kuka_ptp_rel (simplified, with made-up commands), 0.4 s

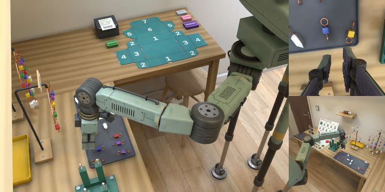R joints -44 101 87 85 -94 -85 -34, 843 10 94, 20 0 -98, 13 99 2, 19. Torso joints 592. Base. Camera 813 714 983, -19 -68 -71, -95 30 -4

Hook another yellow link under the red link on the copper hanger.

PTP_REL {A1 1.67, A2 -2.04, A3 3.04, A4 -7.97, A5 -4.36, A6 -4.62, A7 13.87}
GRIP(18.7)
SET_torso({t1 -1.8})
